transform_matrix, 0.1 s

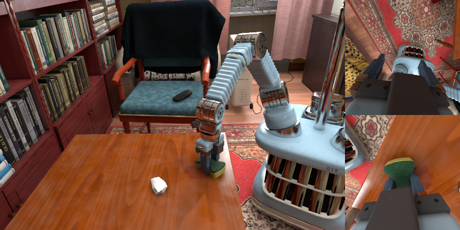R 557 -273 15, -1 0 -100, 98 -22 -1, 41. L 425 203 363, 0 0 -100, 0 -100 0, 94. Camera 1191 61 613, -70 -54 -47, -58 81 -7
right matrix: 0.216 0.976 -0.007 0.557 0.976 -0.216 -0.001 -0.273 -0.002 -0.007 -1.000 0.015; gripper: 0.041
left matrix: 1.000 0.000 -0.001 0.425 0.000 -1.000 0.000 0.203 -0.001 0.000 -1.000 0.363; gripper: 0.094

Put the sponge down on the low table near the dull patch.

right matrix: 0.216 0.976 -0.005 0.585 0.976 -0.216 0.003 -0.278 0.002 -0.006 -1.000 0.013; gripper: 0.039
